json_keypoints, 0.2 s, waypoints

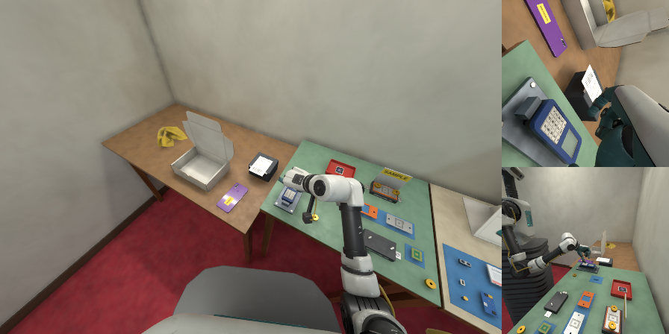R 484 -128 77, 47 -23 -85, 44 90 0, 45, tips 14 6 117, 15 88 118, 6 44 74, -10 40 64, -21 39 58. Base. Camera 80 4 629, 66 7 -75, 10 -100 0
{"arm": {"points": [427.7, -100.0, 179.5, 469.4, -157.1, 77.2, 498.3, -99.1, 77.1], "thumb": [14.1, 6.1, 117.2], "index": [15.0, 88.1, 118.0], "middle": [6.5, 43.7, 73.8], "ring": [-10.1, 40.4, 64.0], "little": [-21.2, 38.9, 57.9]}, "base": [0.0, 0.0, 0.000]}

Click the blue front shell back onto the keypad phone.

{"arm": {"points": [412.1, -91.1, 193.5, 462.8, -150.3, 97.3, 489.9, -95.5, 97.3], "thumb": [15.0, 8.7, 117.3], "index": [15.0, 86.2, 118.0], "middle": [6.5, 43.8, 74.0], "ring": [-10.1, 40.4, 65.3], "little": [-21.4, 38.9, 59.3]}, "base": [0.1, 0.0, 0.000]}
